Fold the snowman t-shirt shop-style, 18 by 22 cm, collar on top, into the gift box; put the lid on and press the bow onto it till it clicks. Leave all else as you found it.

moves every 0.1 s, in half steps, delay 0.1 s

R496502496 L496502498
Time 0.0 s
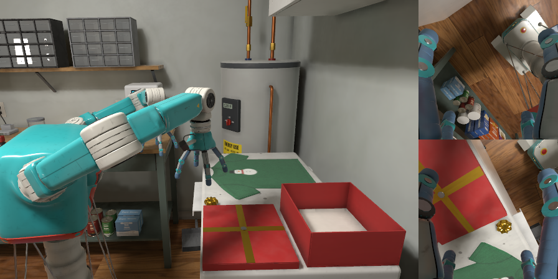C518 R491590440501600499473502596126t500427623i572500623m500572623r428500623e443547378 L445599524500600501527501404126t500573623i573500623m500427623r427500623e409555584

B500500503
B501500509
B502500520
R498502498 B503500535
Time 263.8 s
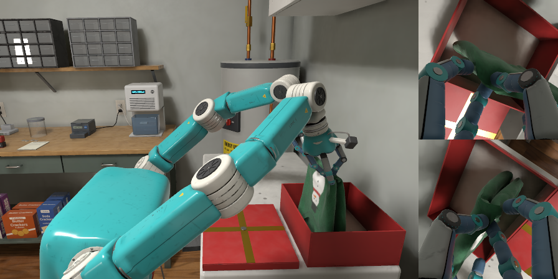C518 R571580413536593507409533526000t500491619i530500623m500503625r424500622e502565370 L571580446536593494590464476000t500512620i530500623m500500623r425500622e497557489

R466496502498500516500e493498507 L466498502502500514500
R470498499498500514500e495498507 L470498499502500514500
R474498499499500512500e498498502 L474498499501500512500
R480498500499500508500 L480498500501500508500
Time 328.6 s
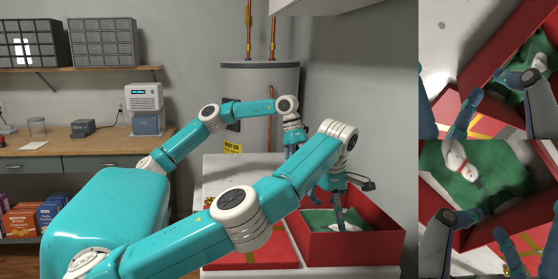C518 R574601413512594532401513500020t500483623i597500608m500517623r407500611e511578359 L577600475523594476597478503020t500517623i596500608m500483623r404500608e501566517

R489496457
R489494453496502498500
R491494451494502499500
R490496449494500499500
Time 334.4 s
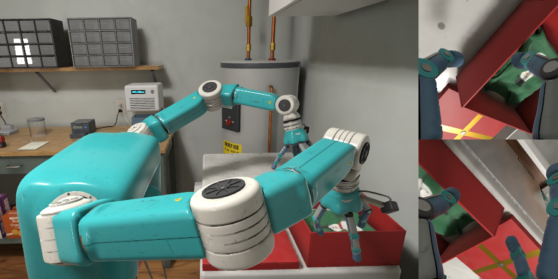C518 R569601385517596523402517501086t500448623i575500622m500548627r403500608e503558328 L577600475523594476597478503126t500541623i543500623m500402607r402500606e501544520

Ri493500501m500524494
Ri493500501m500523492
Ri493500500m500523489
Ri493500500m500521488
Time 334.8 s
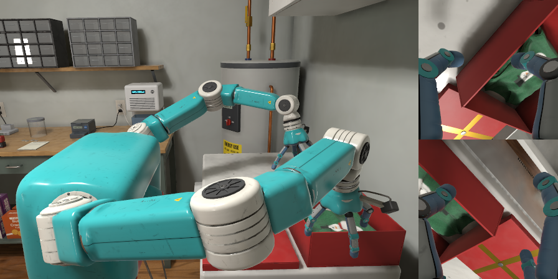C518 R569601385517596523402517501116t500447623i566500624m500577620r403500608e503558328 L577600475523594476597478503125t500541623i543500623m500402607r402500606e501544520

Ri493500500m500516489
Ri492500499m500512491
R498496500500502500500t500502500i495500499r496500496 L496496498500498500500t500498499
R491496507500508502500t500504499i495500499 L487496495500492502500
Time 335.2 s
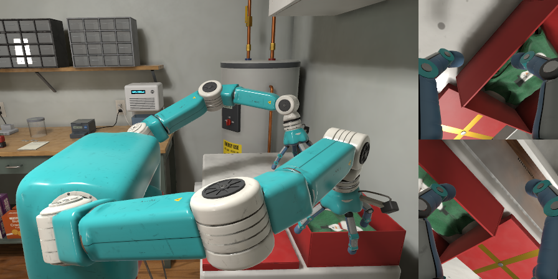C518 R569601385517596523402517501126t500447623i556500624m500596608r403500607e503558328 L577600475523594476597478504125t500541622i543500623m500402607r402500606e500544520

R482496516500514504500t500503499i498500500r497500497 L477496490498486504500
R472496523501522506500t500502499r500500499 L464498486499478508500
R465498528501528508500t500503499 L454498483499472510500
R459498529501532508500t500503499r502500501 L448498480499468510500
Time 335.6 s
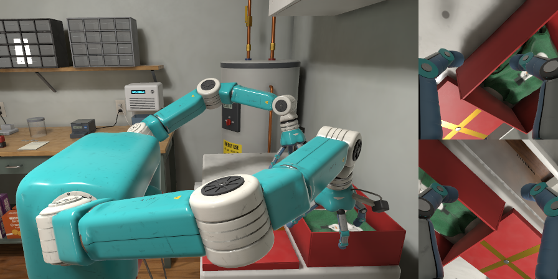C518 R565601389517596521402514514126t500450622i553500623m500598607r401500605e503556329 L572600472521595479597482516123t500539622i543500623m500402607r402500606e498540521

R455498527501532510500t500501499 L444498482499468510500
R450498525501532510500t500501499 L442498482497470512500
R448498524501532508500t500502499r497500498e492480499 L442500484497470512500
R448498522501532508500t500503499e490478497 L440500484499468512500
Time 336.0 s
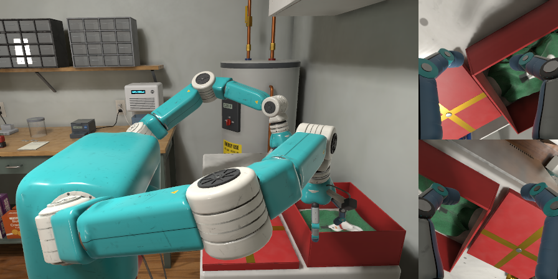C518 R555601395515597518407507537126t500453621i553500623m500598607r405500608e502552328 L560601468518597482592490539123t500539622i543500623m500402607r402500606e493534522

R446498518501532510500t500503499e492482497 L436500487499468512500
R443502516501532510500t500501499e491486495 L436502487497468510500
R441502514501530508500e491486495 L436504489497470510500
R439502513501530508500t500499500e489486491 L435504491499470512500
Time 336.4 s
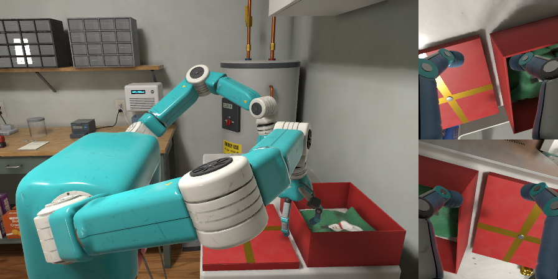C518 R543602398512598515419501558126t500456619i553500623m500598607r401500606e500549327 L547602465514598485580497560123t500539622i543500623m500402607r402500606e488528522

R437504509501526508500e489486489 L431504491499474510500
R426518506501516506500t500501500e488492483 L423518494499484506500
R418534507t500502499e490498481 L417534495
R422552504e494504485 L421552494
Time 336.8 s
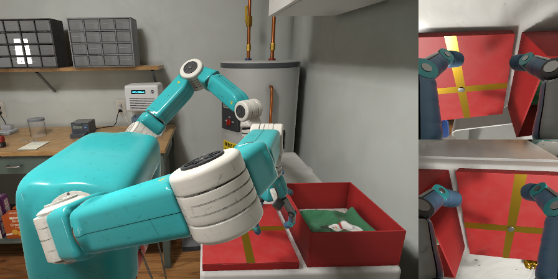C518 R529605400510599514429498570126t500456619i553500623m500598607r402500606e497547324 L531605464511598486570502571123t500539622i543500623m500402607r402500606e482523524

R432562503500500500500t500500499 L433562495e496488484
R452566503t500499501 L453566497e512500481
R470564503 L472564499e525518489
R486554503t500499501 L486556500e529526493
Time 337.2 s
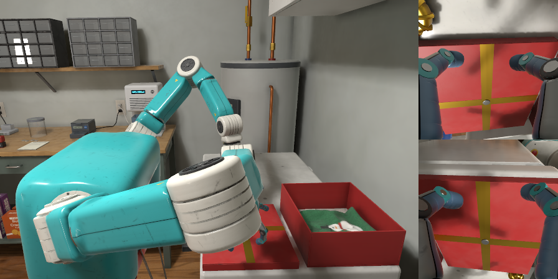C518 R516619401510599514429498570126t500456619i553500623m500598607r402500606e499550324 L518619463511598486570502571123t500539622i543500623m500402607r402500606e484523521

R494542503 L494542499e526524495
R496522500t500501500 L496520498e516514498
Rt500501499 Le506506499
hold
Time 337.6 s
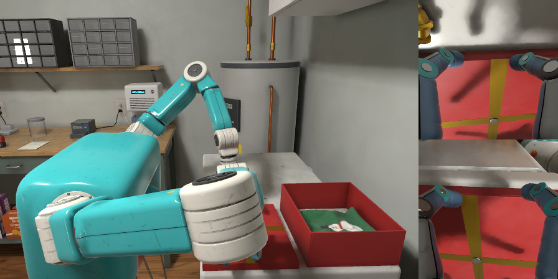C518 R515627401510599514429497570126t500456620i553500623m500598607r402500606e500553325 L517627463511598486570503571123t500539622i543500623m500402607r402500606e488527521

Rt500499500
Rt500495502
Rt500494502
hold
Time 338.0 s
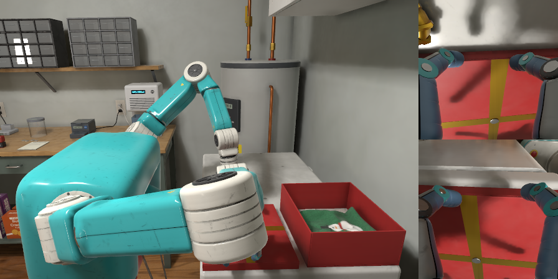C518 R515627401510599514429497570126t500452621i553500623m500598607r402500606e500553325 L517627463511598486570503571123t500539622i543500623m500402607r402500606e488527521

Rt500499500
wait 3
Rt500499500
hold
Rt500501499
Rt500502499
hold
hold
R498506500 L498508500500498502500
R496516500500500502500t500499501 L500520500500498504500
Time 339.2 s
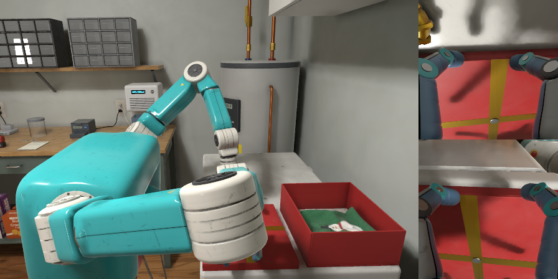C518 R515627401510599514429498570126t500453620i553500623m500598607r402500606e500553325 L517627463511598486570503571123t500539622i543500623m500402607r402500606e488527520

R496522500 L500526500501498506500
R498522500500500502500t500498501 L500524500
R498524500t500499500 L498522498500498502500
R498522498t500501499 L498520496e516518498
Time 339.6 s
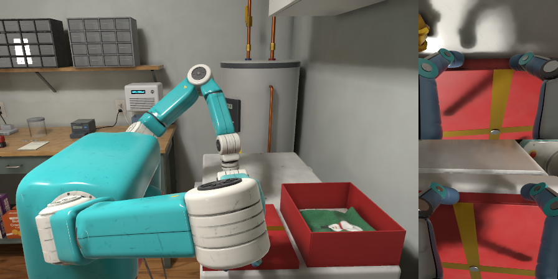C518 R514632401508599514429496570126t500451621i553500623m500598607r402500606e502557325 L517633463507599486569505572123t500539622i543500623m500402607r402500606e492530518

R498512498 L500512498e511514505
R498502500
hold
hold
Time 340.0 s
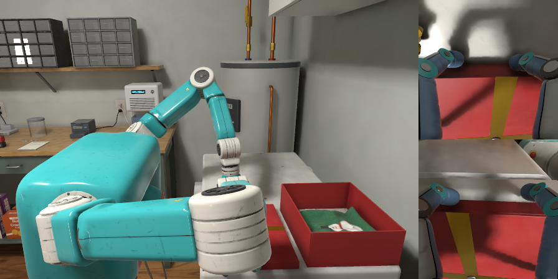C518 R514635401508599514429496570126t500452620i553500623m500598607r402500606e502558325 L517635462507599487569505573123t500539622i543500623m500402607r402500606e493532519

R500498504r499500499 Li499500501
R499498506
hold
Rt500499499i499500500r499500499 Li500500501
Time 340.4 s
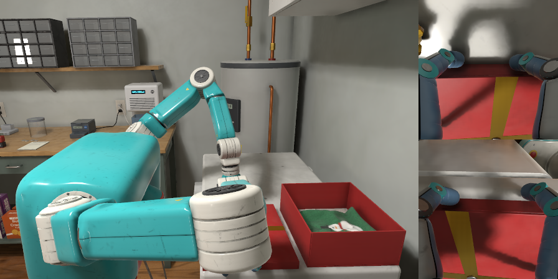C518 R514635402508599514429496570126t500452619i554500623m500598607r401500605e503558326 L517635462507599487568505573123t500539622i543500623m500402607r402500606e493532519

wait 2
Rt500502500i500500499
Rt500509501i501500500 Li501500500
Ri494500500
Rt500509500 L498500500
Rt500509500 Li501500499
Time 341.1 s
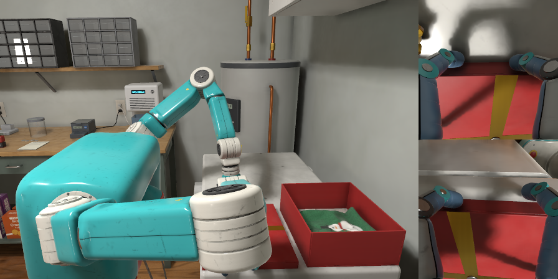C518 R514635402508599514429496570126t500459620i553500623m500598607r400500605e503558326 L517635462507599487568505573123t500539622i543500623m500402607r402500606e493532519

Rt500508500 Lt500498499
Rt500505500i497500500 Lt500495497
Ri498501500 Lt500496497i501500501
Rt500502500i499501500 Li500500502
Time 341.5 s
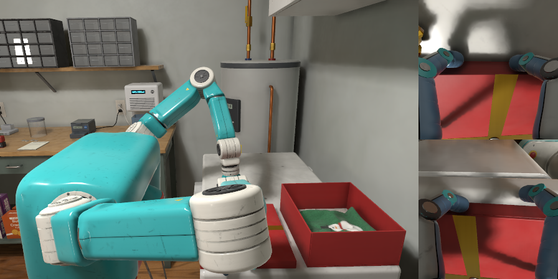C518 R514635401508599514429496570120t500464620i551500623m500598607r400500605e503558326 L517635463507599487568505573122t500537619i543500622m500402607r402500606e493532519

Rt500501500i500502500
Ri500502500 Li500500502
Ri501502500 Li500500502
Ri501503500 Li501500502
R500496502i501503500 L500498498i501500501
R500494502t500501500i500503500 L500498498i502500500
Rt500505499i495500500 L500498498i502500499
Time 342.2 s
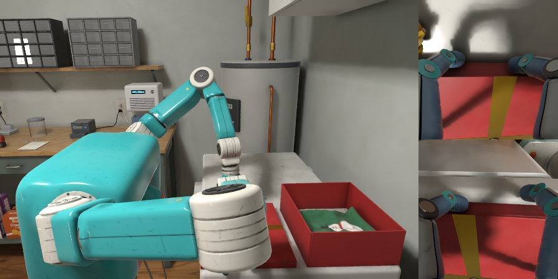C518 R514634401508599514429496570122t500463621i552500623m500598607r400500605e503558326 L517635463507599487568505573121t500537619i543500624m500402606r402500606e493532519

Li502500497
R498496502 Li503500497
Rt500503499 Li501500497
Ri494500500 Li499500500
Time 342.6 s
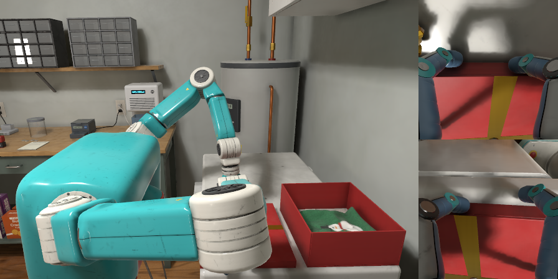C518 R514634401508599514429496570119t500465620i550500623m500598607r400500605e503558326 L517635463507599487568505573122t500537619i545500621m500402606r402500606e493532519

Li499500502
Li499500502
Ri495500500
Li498500501
Li497500501
Li496500501
Li495500501
L500496498
Li495500500
Li495500499
Li496500498
Li497500498
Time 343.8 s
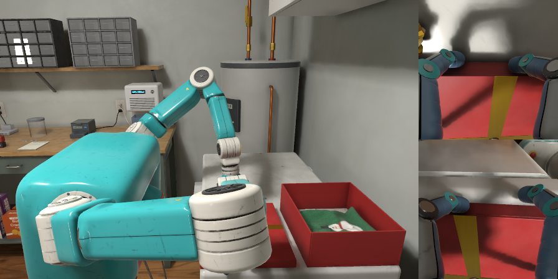C518 R514634401508599514429496570120t500464620i550500623m500598607r400500605e503558326 L517635463507599487568505573122t500537619i542500624m500402606r402500606e493532519

Li498500498
R498494504 L500494498i499500499
R498492504t500503499 L500492498
R498490504 L498490498i500500501
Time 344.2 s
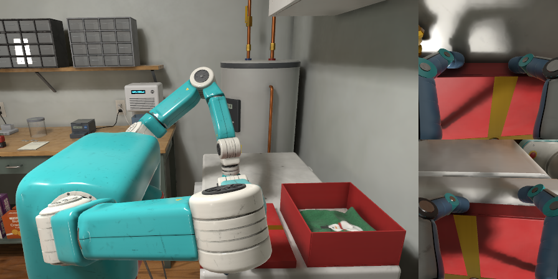C518 R514634401508599513429496570120t500464620i550500623m500598606r400500605e502557326 L517635463507599487568505573121t500537619i543500622m500402606r402500606e493532519

R498488504 L498488498
R498488502i498500500 L500488498
R498490502 L500490498
L500492498
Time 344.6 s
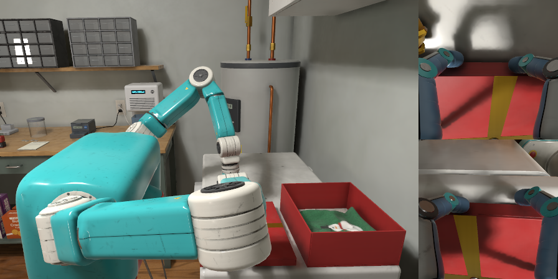C518 R514633402508599514429496570120t500465620i545500623m500598606r400500605e502557326 L517633463507599487568505573122t500537619i544500623m500402606r402500606e492531520

hold
L498494496
hold
Ri495500500
Ri497500501
hold
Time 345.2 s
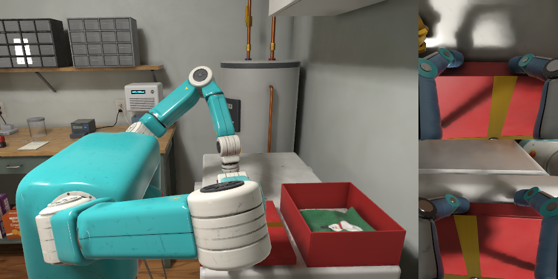C518 R514632402508599514429496570120t500464620i543500623m500598606r400500605e502557326 L517633463507599487568505573122t500537619i544500623m500402606r402500606e492531520

Ri497500501
hold
Ri496500500
Ri496500500
Ri496500500
Ri496500500
Ri496500500
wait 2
R500482502 L500482496
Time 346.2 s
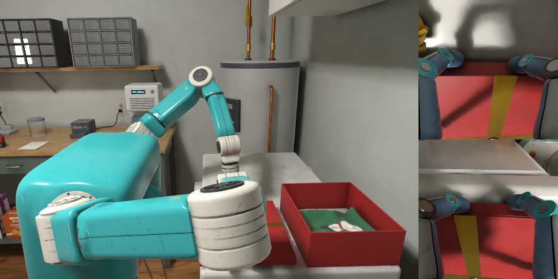C518 R514632402508599514429496570120t500465620i537500624m500598606r400500605e502557326 L517633463507599487568505573122t500537619i544500623m500402606r402500606e492531520

R500464502 L500464496
R500448500 L500446496
R500438500 L502436496
R502432502 L504432496
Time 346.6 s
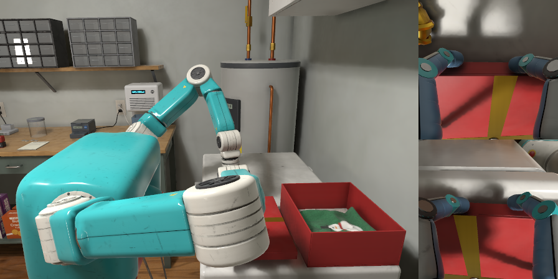C518 R515625401508599514429496570120t500465620i536500624m500598606r400500605e500552324 L517625463507599487568505573122t500537619i544500623m500402606r402500606e488528523

R506428501 L504430498
R508430501e484468498 L508430497
R512436501e486472500 L514436497
R528448501e492482501 L528446495
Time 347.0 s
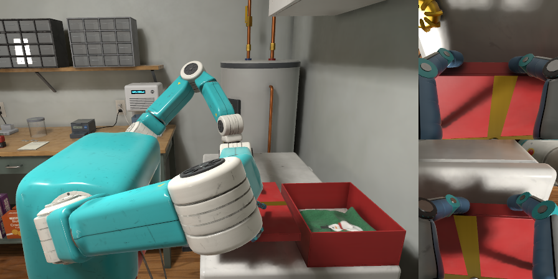C518 R516611401509599513429497570119t500465620i536500624m500598606r400500605e497546324 L519612462507599487568505573122t500537619i544500623m500402606r402500606e483526526

R542460499 L542458494
R554472498 L554472494
R560482498 L560482494
R562490499 L560488496
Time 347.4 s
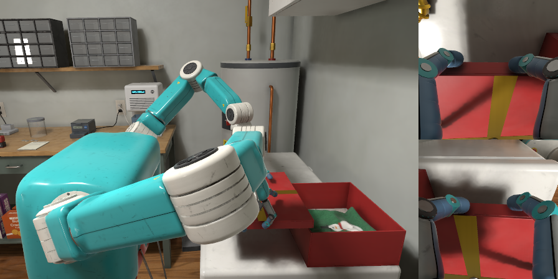C518 R526604401508599514429496570119t500465620i536500624m500598606r400500605e498546325 L529605462507599487568505573122t500537619i544500623m500402606r402500606e486527524

R562494499 L560492496
R562496499 L562494495
R562496499e515510523 L562494493
R562496499e515508527 L562494493
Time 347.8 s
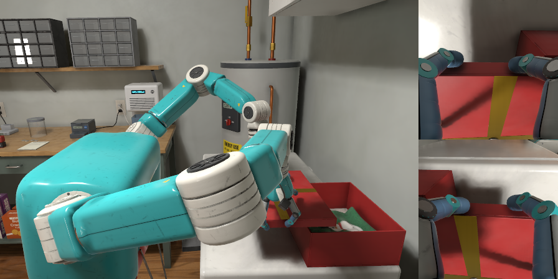C518 R540604400508599514429496570119t500465620i536500624m500598606r400500605e501549330 L543604461507599487568505573122t500537619i544500623m500402606r402500606e492531520

R562496499e515512529 L562494495i498500500
R562498497e518514532 L562496493i498500501
R562498497 L562496493i497500501
R560498500 L562496493
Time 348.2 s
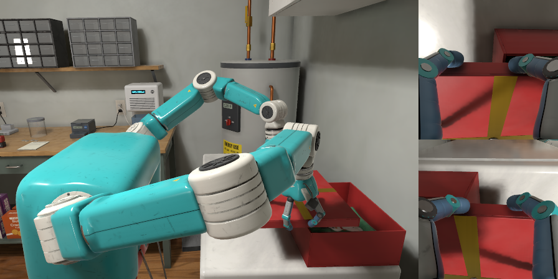C518 R554604399508599513429496570119t500465620i536500624m500598606r400500605e504552336 L556604461507599487568505573122t500537619i543500624m500402606r402500606e499537513

R560500500 L560500496
R562500499 L560500496
R560502500 L560500496
R556502500 L556500494
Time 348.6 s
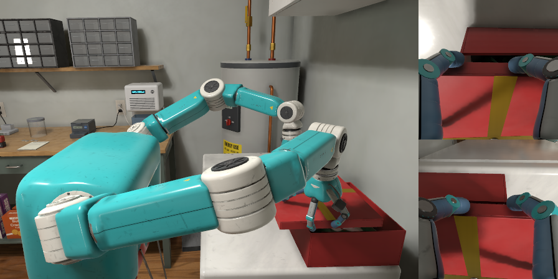C518 R567604399508599514429496570119t500465620i536500624m500598606r400500605e508557346 L570605460507599487568505573121t500537619i543500624m500402606r402500606e505545505

R548502499 L550500495
R538500500 L538500496
R526500499 L526498495
R512498501 L512496497
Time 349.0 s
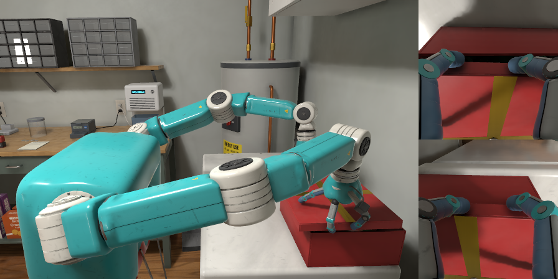C518 R577605399508599514429496570119t500465620i536500624m500598606r400500605e510561356 L580606460507599487568505573121t500537619i543500624m500402606r402500606e509553495

hold
R498496502
hold
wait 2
B502500501
